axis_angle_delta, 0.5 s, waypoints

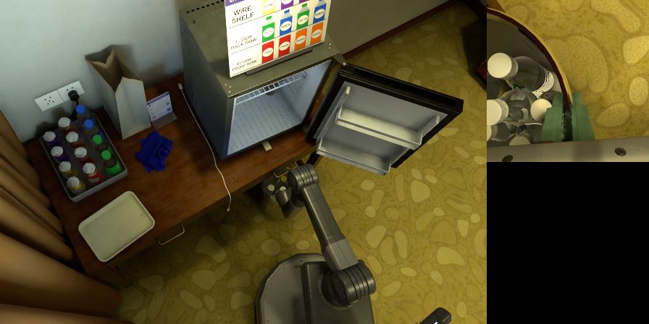R 538 48 263, 15 -41 -90, -91 -41 3, 6. Base. Camera -70 536 2343, 38 -10 -92, -6 -99 9

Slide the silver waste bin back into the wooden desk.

position: 7.3 1.0 0.0; rotation: 0.38 -0.92 0.11 2.0; gripper: 0.0
base: 0.0 0.0 0.0
